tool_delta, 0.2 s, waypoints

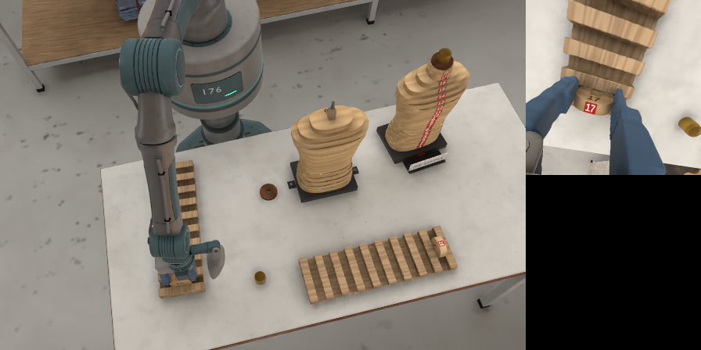R -248 1241 383, 0 100 0, 99 0 15, 54. Base. Camera 1283, -4 88 48, 100 5 0

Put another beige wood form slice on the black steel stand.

R500500485500500500490 B500500500
